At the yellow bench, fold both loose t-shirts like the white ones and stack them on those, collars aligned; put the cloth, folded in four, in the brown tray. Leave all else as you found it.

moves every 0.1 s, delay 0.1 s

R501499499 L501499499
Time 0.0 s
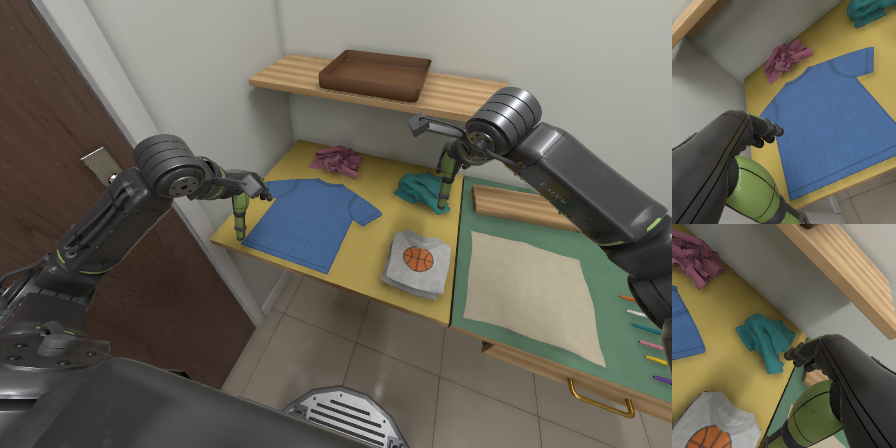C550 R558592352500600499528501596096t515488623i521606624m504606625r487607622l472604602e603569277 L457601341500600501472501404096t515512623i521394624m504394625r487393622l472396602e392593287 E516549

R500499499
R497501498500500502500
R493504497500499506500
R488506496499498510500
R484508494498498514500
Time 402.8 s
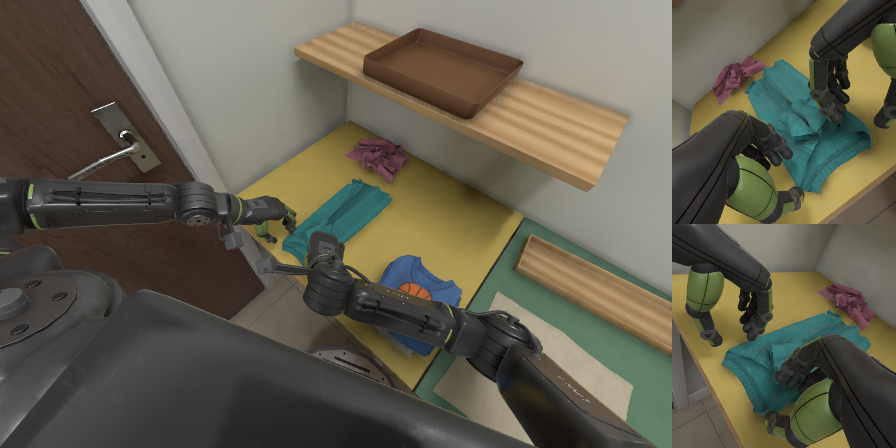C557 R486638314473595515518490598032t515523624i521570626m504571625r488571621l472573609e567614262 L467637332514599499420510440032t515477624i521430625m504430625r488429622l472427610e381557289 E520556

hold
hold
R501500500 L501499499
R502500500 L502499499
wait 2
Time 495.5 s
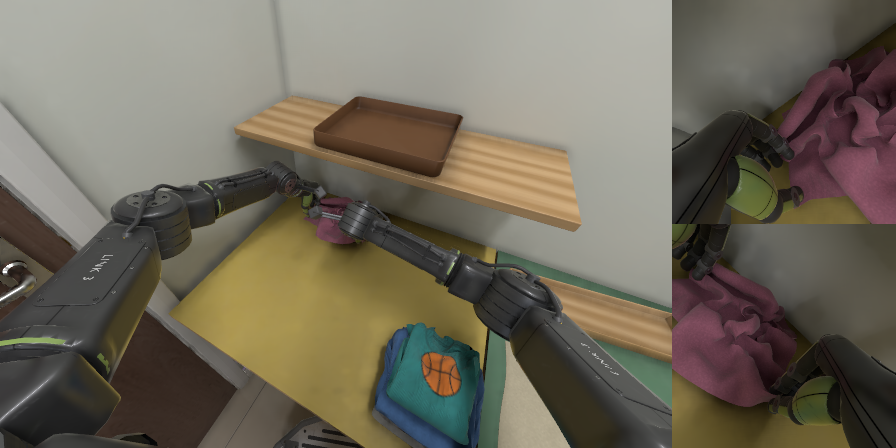C546 R518639370503600509531490594000t515538626i522551626m504551627r487547621l472549609e569592292 L482639401500600505457505410032t515478624i522430626m504431625r488430622l472429610e431571315 E508545

L502498497499500501500m500498500
L502499497498500500500t500499500
L502499498l500499500
L502502498
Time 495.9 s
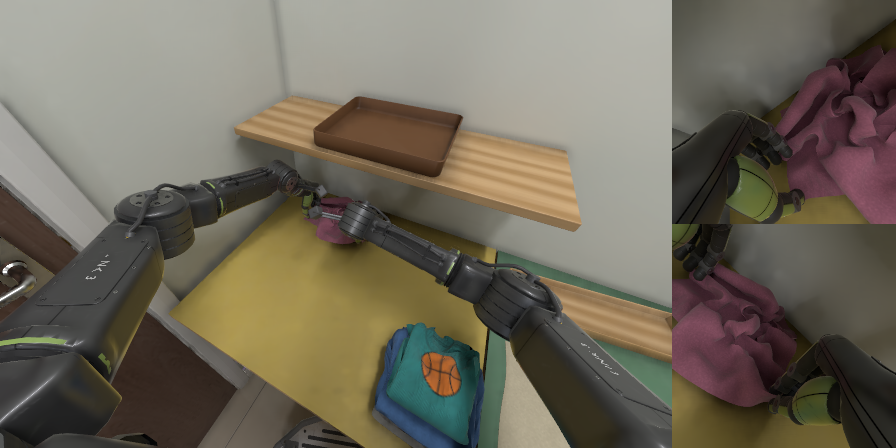C546 R518639370503600509531490594000t515538626i522551626m504551627r487547621l472549609e569592292 L482639401500600502457502410036t515479624i521428626m504428625r488428622l472426609e432571316 E508545

L501504498500500501500
L501505499
L500504499
L500502499
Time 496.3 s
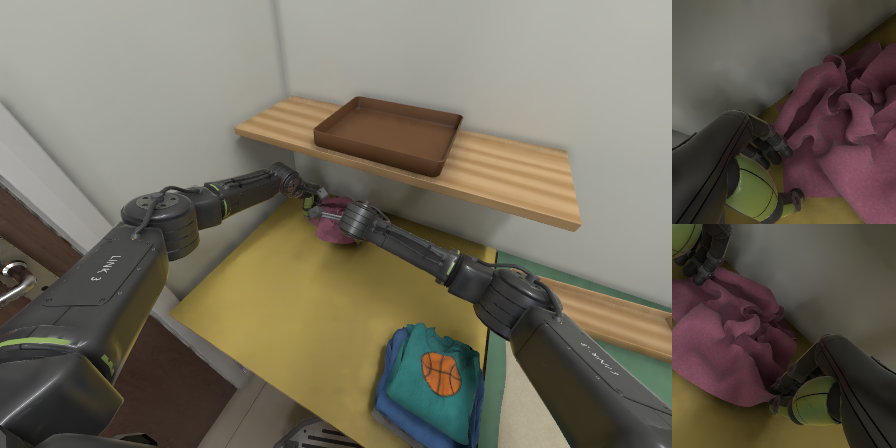C546 R518639370503600509531490594000t515538626i522551626m504551627r487547621l472549609e569592292 L483641401499600502457501410035t515478624i521428626m504428625r488427622l472426609e434572316 E508545

hold
L501498498
hold
hold
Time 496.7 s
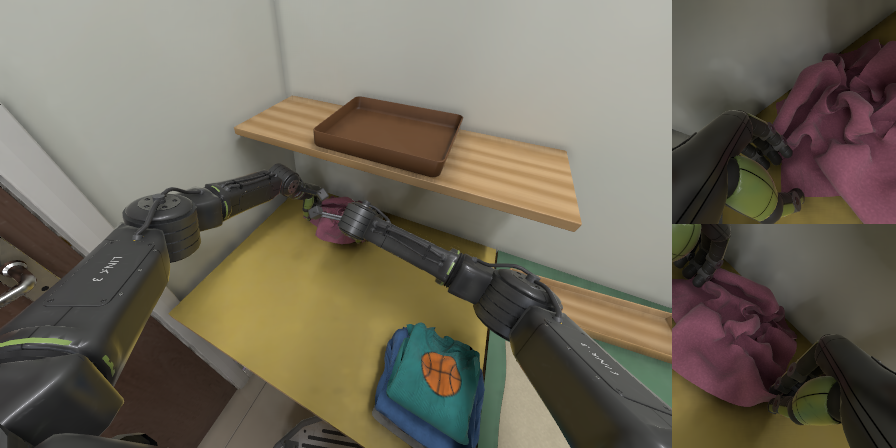C546 R518639370503600509531490594000t515538626i522551626m504551627r487547621l472549609e569592292 L483642401499600502457502410035t515478624i521428626m504428625r488427622l472426609e434573315 E508545

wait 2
L500500499
L500502499
L501501498
hold
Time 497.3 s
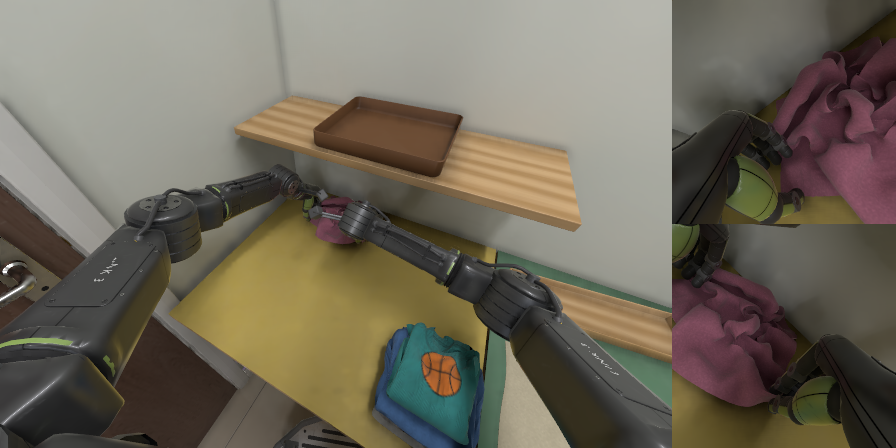C546 R518639370503600509531490594000t515538626i522551626m504551627r487547621l472549609e569592292 L482643401499600502457502410035t515478624i521428626m504428625r488427622l472426609e435573315 E508545

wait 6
L500500498
hold
Li499500499
L501501498
hold
L500500498
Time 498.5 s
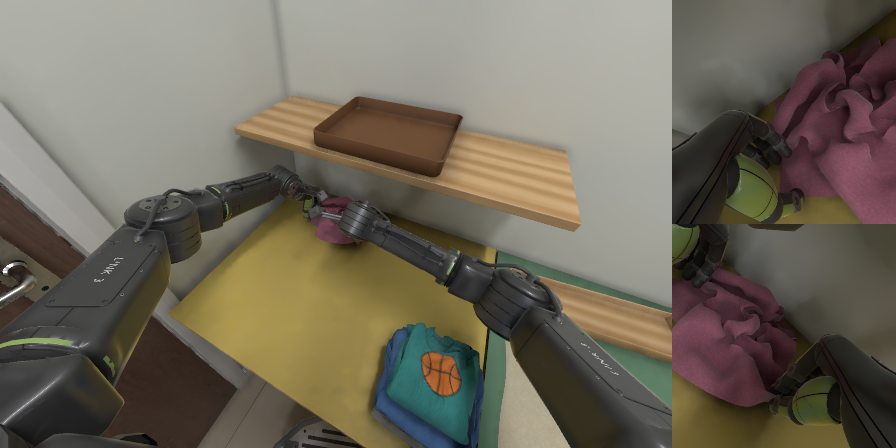C546 R518639370503600509531490594000t515538626i522552626m504551627r487547621l472549609e569592292 L482643401499600502457502410035t514478624i520428625m504428625r488427622l472426609e435573315 E508545

Lt501500500
L500501498i501500501
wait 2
L501502498
hold
L500502497501500500500
L500502497502501499500
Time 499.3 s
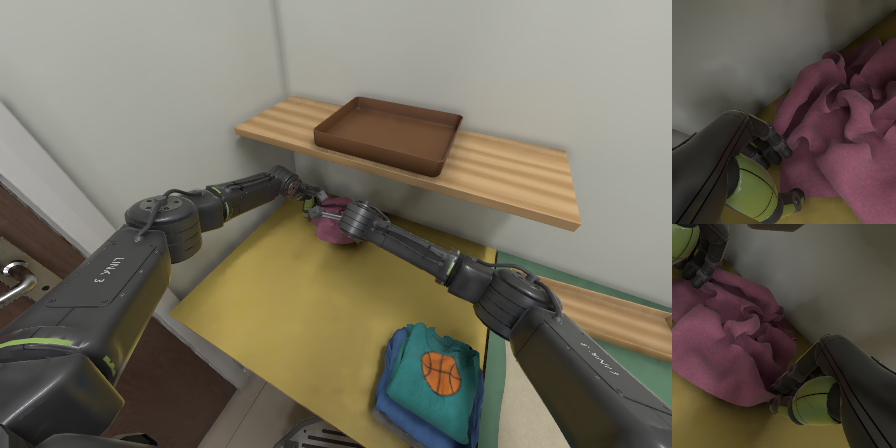C546 R518639370503599509531490594000t515538626i522552626m504551627r487547621l472549609e569592293 L482643401499600503457502410035t515478624i521429625m504428625r488427622l472426609e435574316 E508545

L500502497502500499500
hold
hold
Lt500496501i500505500m500505500r500505500l500505500
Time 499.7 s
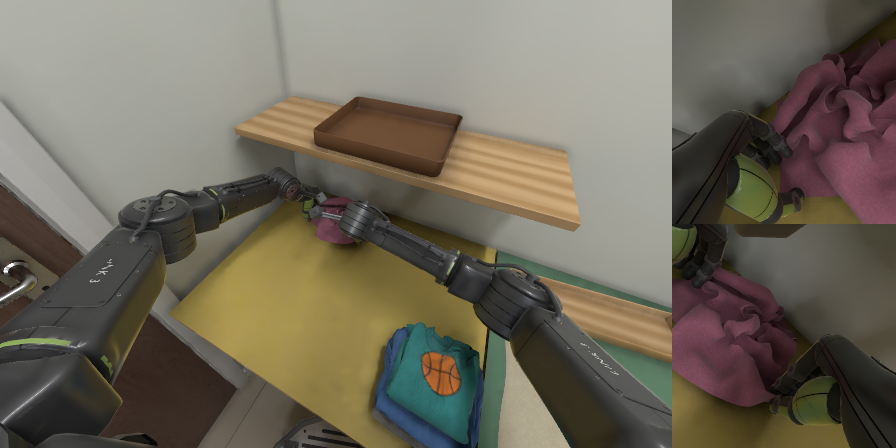C546 R518639370503599509531490594000t515538626i522552626m504551627r487547621l472549609e569592293 L482643401500600505457505410035t515478624i521428626m504428625r488427622l472426609e433573315 E508545

Li500506500
L501503499t500496500i500506500m500505500r500505500l500506500
Lt500494500i500506500m500505500r500505500l500505500
Lt500492499i500506500m500505500r500505500l500505500
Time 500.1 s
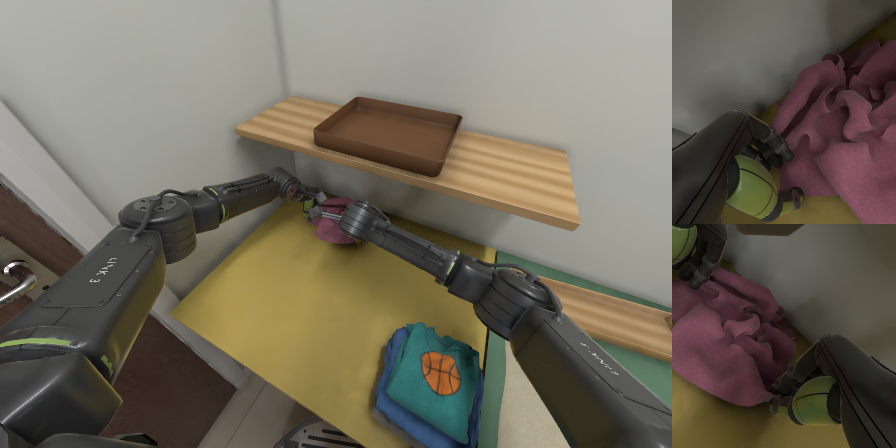C546 R518639370503599510531490594000t515538626i522552626m504551627r487547621l472549609e569592293 L482642401500600505457505410029t515477625i521434626m504433625r488432622l472431609e433573316 E508545

Li500506500m500505500r500505500l500505500
Lt501492499i500506500m500505500r500505500l500505500
Lt501493500i500506500m500505500r500505500l500505500
Li500506500m500505500r500505500l501505500
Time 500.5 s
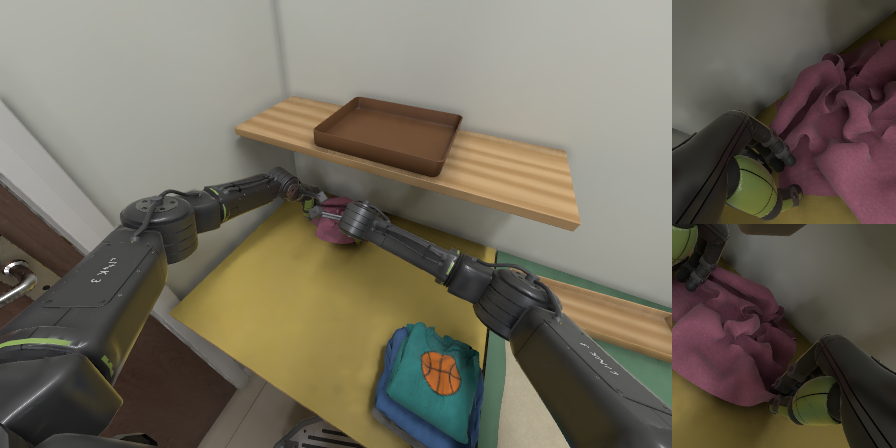C546 R518639370503600509531490594000t515538626i522552626m504551627r487547621l472549609e569592293 L482643401500600505457504410018t514473625i521441626m504439625r488438622l472437609e433574316 E508545

Lt501493500i500507500m500505500r500505500l501505500
Lt501492499i500507499m500505500r500505500l500505500
Lt500492499i500507498m500505500r500505500l500505500
Lt500492499i500505498m500505499r500506500l500505500
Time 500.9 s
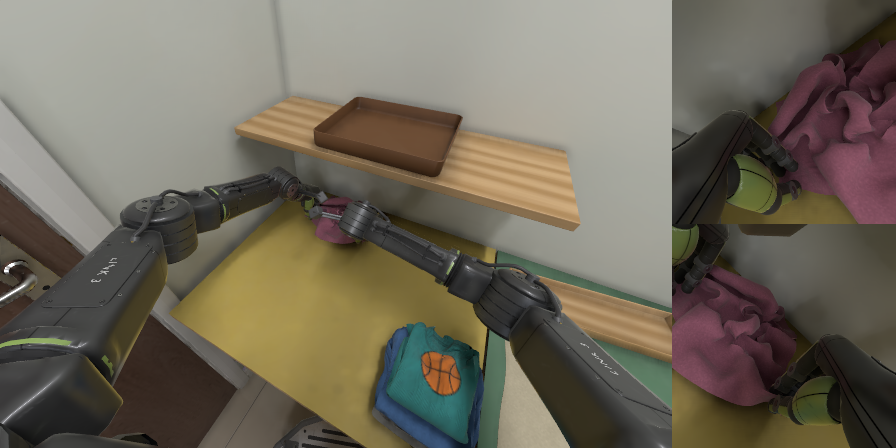C546 R518639370503599510531490594000t515538626i522552626m504551627r487547621l472549609e569592293 L483642401500600505457505410007t515468625i521448626m504445626r487444622l473443609e433574316 E508545

Lt500493500m500506500r500506500l500505500
Lt501493500m500505500r500505500l500505500
Lt501493499m500504500
Lt501491499
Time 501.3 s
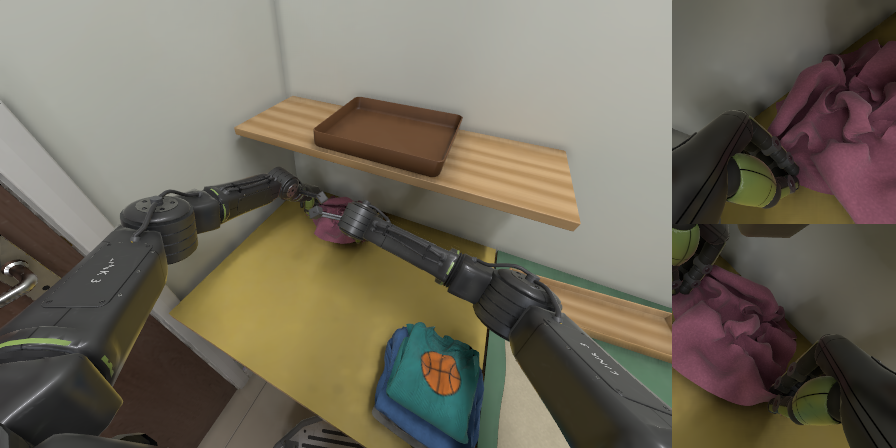C546 R518639370503599510531490594000t515538626i522552626m504551627r487547621l472549609e569592293 L483642401500600505457505410000t514463625i521452625m504452626r487451622l472449609e433574316 E508545

hold
Lt501491499i499498501
Lt501492497i499501500m500502499
Lt501487495i499506498m501504498
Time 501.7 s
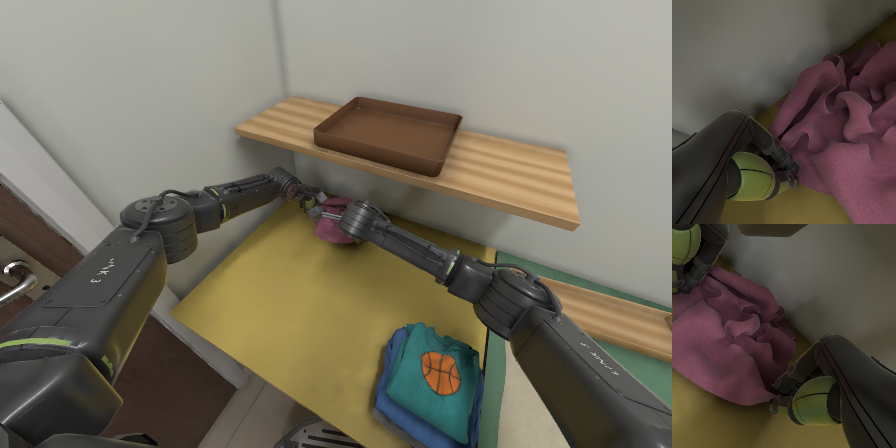C546 R518639370503599509531490594000t515538626i522552626m504551627r487547621l472549609e569592293 L483642401500600505457505410000t514460626i522450625m504452626r487453622l472451609e433574316 E508545

Lt502480493i499511496m501505498
hold
Lm500504498
L500502499
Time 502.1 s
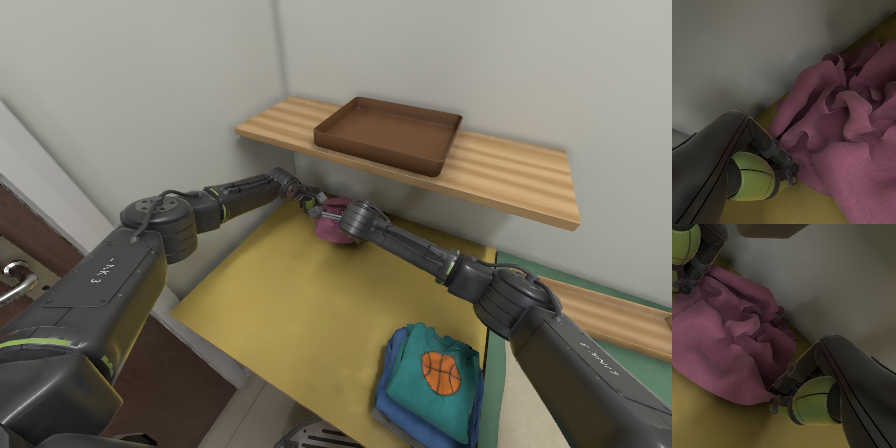C546 R518639370503600509531490594000t515538626i522552626m504551627r487547621l472549609e569592293 L483643401500600505457505410000t514457625i521450626m504454626r487453622l472451609e433574315 E508545

hold
hold
L501502499
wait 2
L500502499
hold
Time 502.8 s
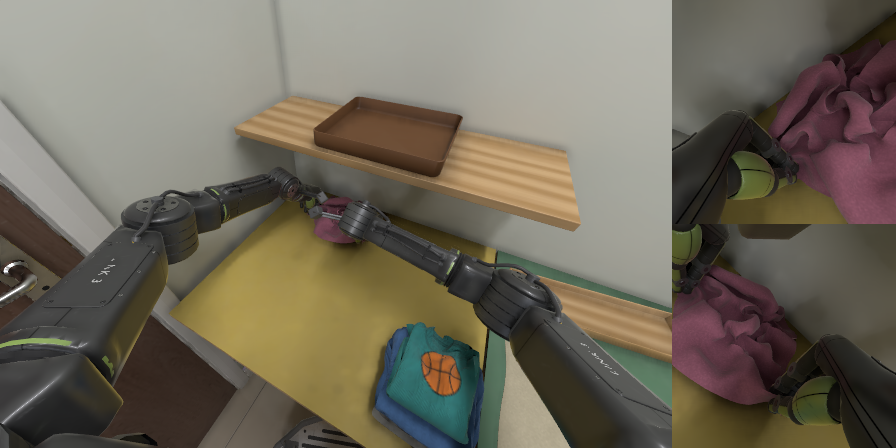C546 R518639370503599509531490594000t515538626i522552626m504551627r487547621l472549609e569592293 L483643402500600505457505410000t514456625i522449626m504454625r487453622l472451609e433574315 E508545

L501502499
hold
L501502499
hold
L500502499
hold
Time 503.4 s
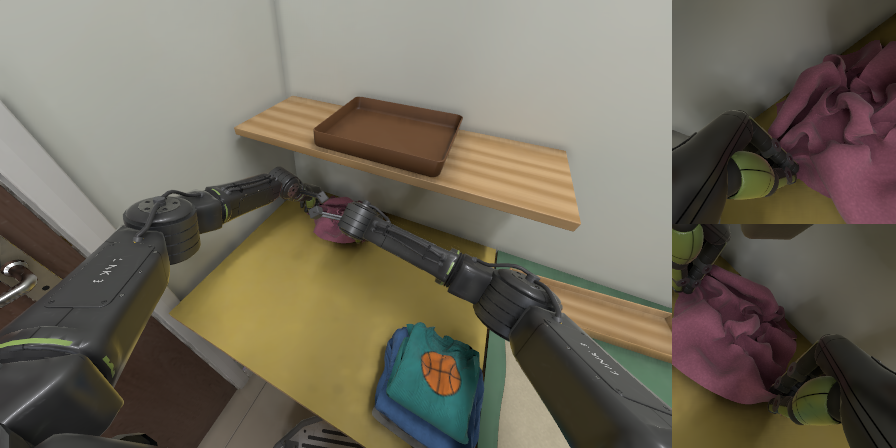C546 R518639370503599509531490594000t515538626i522552626m504551627r487547621l472549609e569592293 L483643402500600505457505410000t514456625i522449626m504454625r487453622l472451609e434574316 E508545

L500502499
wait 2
L500499498
L500496498
L499493498
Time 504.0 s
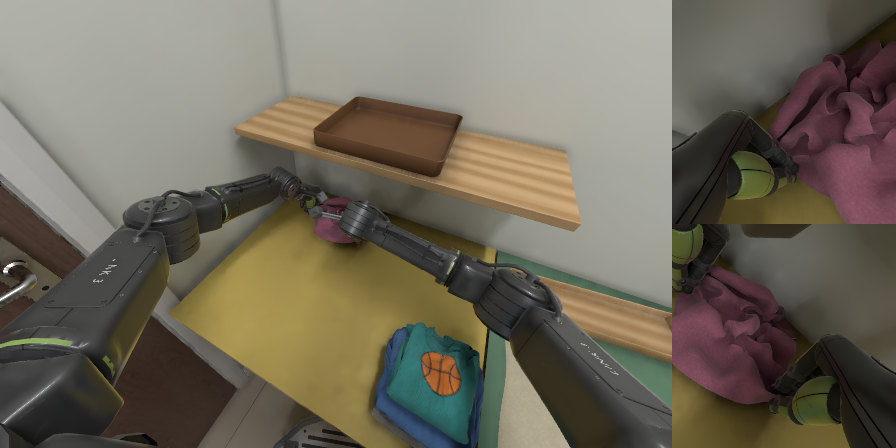C546 R518639370503600509531490594000t515538626i522552626m504551627r487547621l472549609e569592292 L483643402500600505457505410000t514455625i522449626m504454625r487453622l472451609e434574315 E508545

L499491498
L500490497
L501491497
L500494498
